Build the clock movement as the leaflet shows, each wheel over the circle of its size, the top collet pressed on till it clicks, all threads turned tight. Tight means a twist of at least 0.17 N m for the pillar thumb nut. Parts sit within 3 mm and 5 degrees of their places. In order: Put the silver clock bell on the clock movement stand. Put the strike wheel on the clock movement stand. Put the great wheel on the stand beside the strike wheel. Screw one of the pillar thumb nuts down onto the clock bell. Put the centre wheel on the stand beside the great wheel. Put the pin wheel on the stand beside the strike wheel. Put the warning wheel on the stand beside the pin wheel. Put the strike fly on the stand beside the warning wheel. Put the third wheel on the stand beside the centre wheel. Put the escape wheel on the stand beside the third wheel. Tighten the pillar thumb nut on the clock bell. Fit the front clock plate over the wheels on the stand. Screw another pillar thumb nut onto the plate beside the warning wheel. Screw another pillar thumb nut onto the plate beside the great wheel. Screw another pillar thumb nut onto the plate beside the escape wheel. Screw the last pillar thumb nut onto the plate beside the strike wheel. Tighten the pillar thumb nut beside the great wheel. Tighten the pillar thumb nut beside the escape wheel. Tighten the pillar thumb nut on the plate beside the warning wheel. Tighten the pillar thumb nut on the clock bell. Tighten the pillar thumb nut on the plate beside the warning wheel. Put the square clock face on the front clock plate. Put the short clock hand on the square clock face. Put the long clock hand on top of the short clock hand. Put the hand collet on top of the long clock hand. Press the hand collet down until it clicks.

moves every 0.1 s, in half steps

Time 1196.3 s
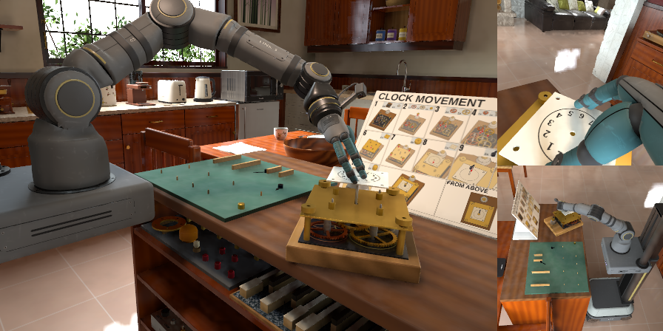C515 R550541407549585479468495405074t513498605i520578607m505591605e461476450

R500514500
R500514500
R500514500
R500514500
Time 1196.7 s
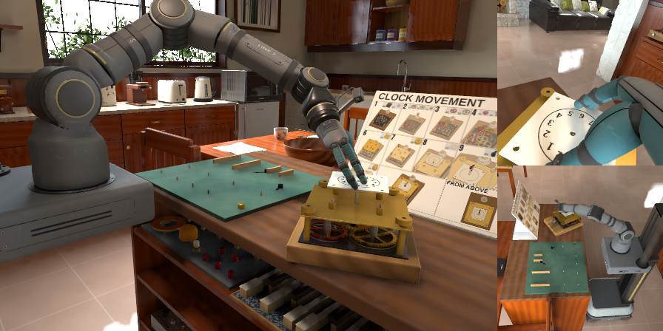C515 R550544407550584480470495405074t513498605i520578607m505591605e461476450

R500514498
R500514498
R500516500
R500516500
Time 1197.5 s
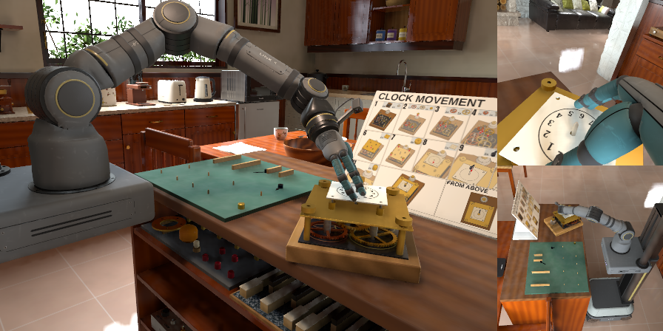C515 R550549407550584480470495405074t513498605i520578607m504591605e462479451

R500512500
hold
hold
hold
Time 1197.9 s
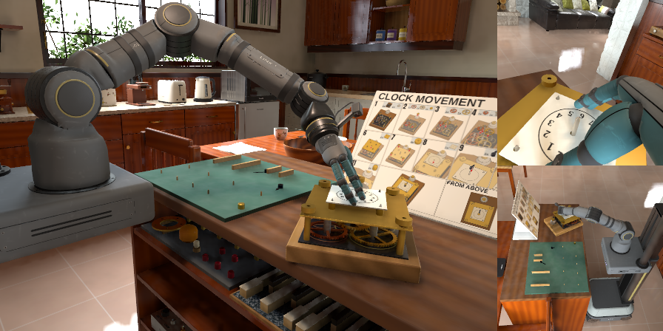C515 R550551407550584480470495405074t513498605i520578607m504591605e463480452

hold
Rt500515501
Rt500510501i500503499m501489501
Rt500499500i500507498m501495501
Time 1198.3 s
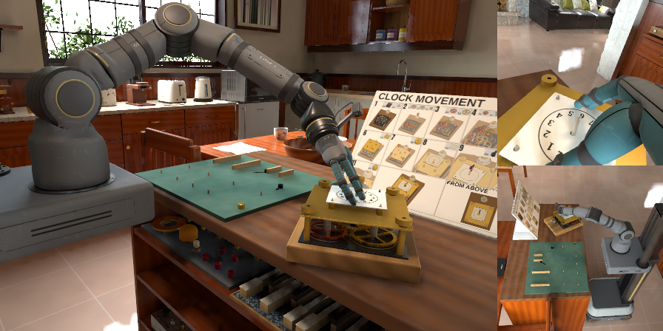C515 R550551407550584480470495405074t513498605i520578607m504591605e463480452

Rt500492498i500510497m501498500
Rt500491498i500509498
hold
hold
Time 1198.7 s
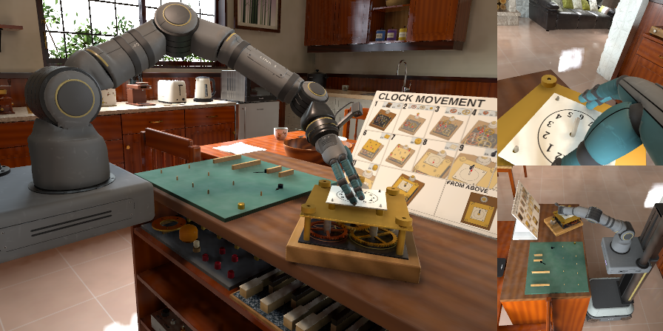C515 R550551407550584480470495405081t513490604i520589604m505590605e463480451

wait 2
R501498496
R499494494m500498501
R499480494
R499466494m500500501
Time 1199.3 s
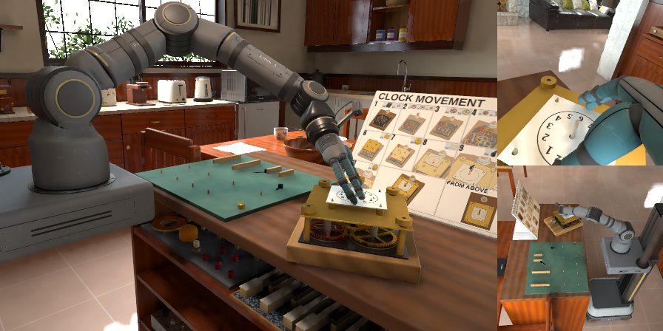C515 R550550406550584480470495405081t513489603i520588605m505589605e462479451

R498454498m500501500
R500452498
R500464500
hold
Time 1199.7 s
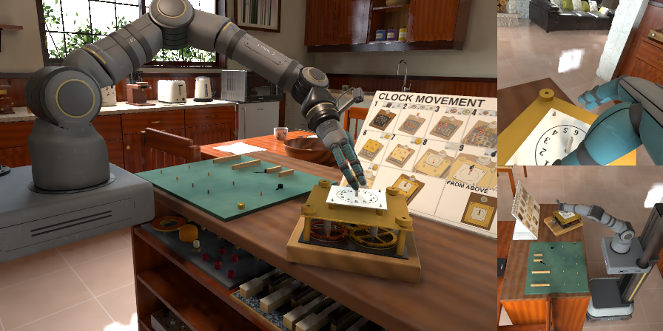C515 R550543406550584480470495405081t513489603i520588605m505590606e461476450

hold
hold
R500498500
hold
R500492500t500506502i500494501m500494500e499492490
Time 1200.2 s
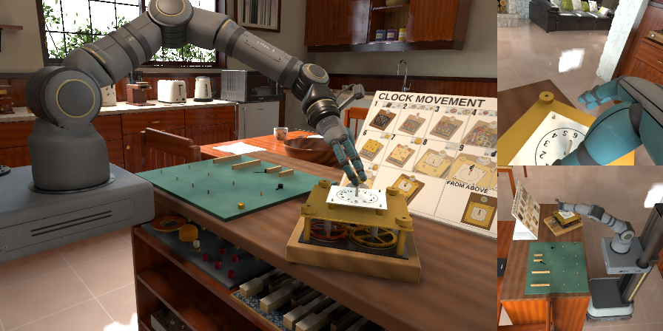C515 R550542406550584480470495405081t513489603i520587605m505590606e460475450

R500482498t500511502i500489501m500489500e497488490
R500464498t500511501i500489500m500489500
R500444500t500512500m500489500
R500438500t499509500i501494499m500488500
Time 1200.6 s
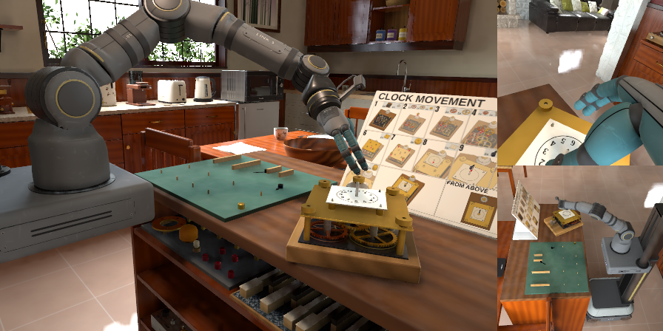C515 R550536406550584480470495405061t513502605i519575606m505577606e459473448

R500442500t499510500i501490500m500488500
R502458500t500512500i500489500m500488500
R502474500i500489500m500488500
Rt500509500i500494500m500494500
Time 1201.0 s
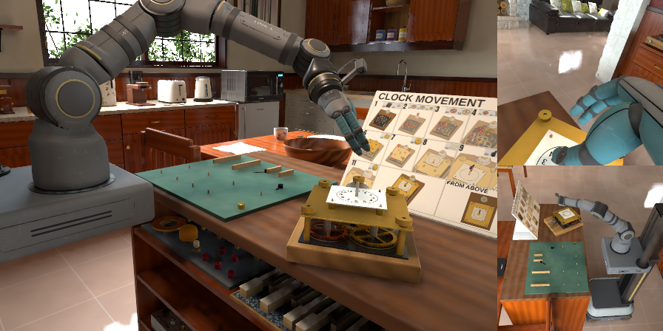C515 R550530406550584480470495405036t513514605i520563606m505562606e458470447

Rt500508500i500494500m500494500
Rt500504500i500496500
Rt500500499i500498500m500499500
Rt500507498i500495499m500496498
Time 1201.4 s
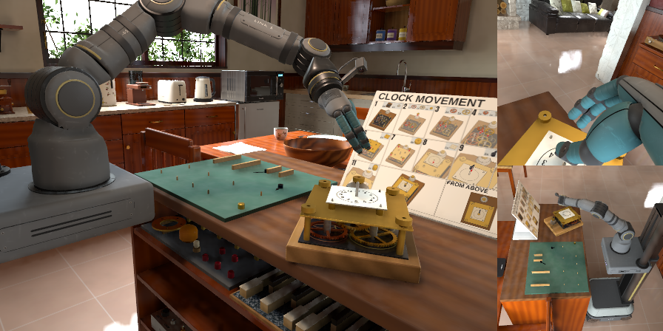C515 R550529406550584480470495405027t513519605i520558606m505558606e458470447

R499502504501494504500t500502500i500499500m500499500
R498504514502482514500
R496508530502464527500
R493512548503442541500
